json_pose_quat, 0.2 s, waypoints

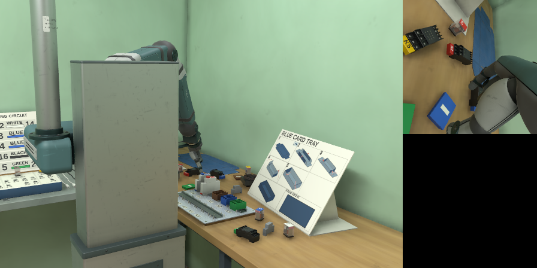R 453 -549 72, -17 -30 -94, 87 -49 0, 43, tips 15 7 124, 15 87 125, 6 44 74. Base. Camera -1022 361 556, 84 -52 -19, -52 -85 2
{"arm": {"position": [0.453, -0.549, 0.072], "rotation": [0.087, 0.849, 0.498, -0.153], "gripper": 0.043, "thumb": [0.015, 0.007, 0.124], "index": [0.015, 0.087, 0.125], "middle": [0.006, 0.044, 0.074]}, "base": [0.000, 0.000, 0.000]}

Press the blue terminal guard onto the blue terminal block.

{"arm": {"position": [0.448, -0.556, 0.055], "rotation": [0.086, 0.852, 0.493, -0.153], "gripper": 0.044, "thumb": [0.015, 0.007, 0.125]}}
